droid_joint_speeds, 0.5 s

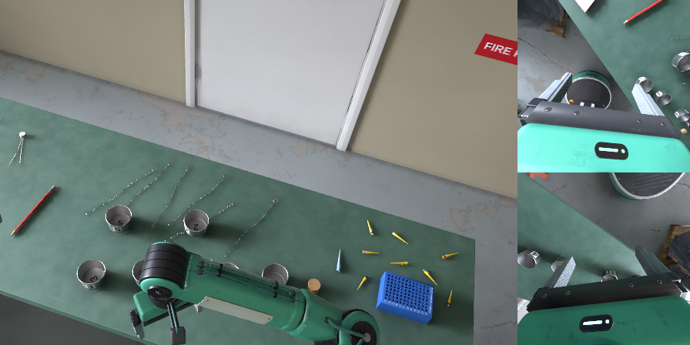R joints 37 80 -12 140 105 -113 57, 336 -372 181, 0 0 -100, 0 100 0, 110. L joints 89 -4 -59 58 72 -115 58, 666 -73 239, 0 0 -100, 0 -100 0, 110. Torso joints 530. Camera -33 -263 1138, 51 -36 -78, -47 -88 10

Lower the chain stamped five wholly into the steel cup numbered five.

[0.15, 0.03, -0.22, -0.14, -0.07, 0.04, -0.44, 0.20, 0.02, 0.14, -0.16, 0.12, 0.16, 0.09, 0.04, 0.00, 0.000]
